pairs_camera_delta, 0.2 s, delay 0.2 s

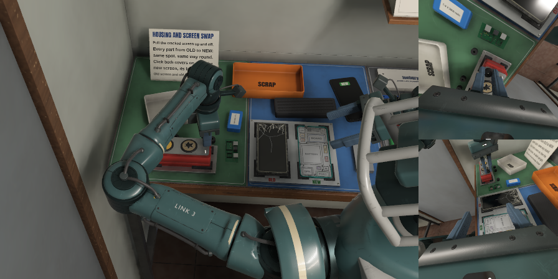R 292 -24 1132, -86 28 43, 6 -77 63, 78. L -8 -4 1217, 0 63 77, 17 76 -63, 17. Base. Camera 1010, 0 -63 -77

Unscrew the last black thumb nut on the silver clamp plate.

R: position x=+0 y=+0 z=+0 rotation rx=-0.1 ry=+0.0 rz=+0.0 | L: position x=+0 y=+0 z=+0 rotation rx=+0.5 ry=-32.5 rz=-40.0 grip=-17 | base forward=+0 left=+0 turn_left=+0.0
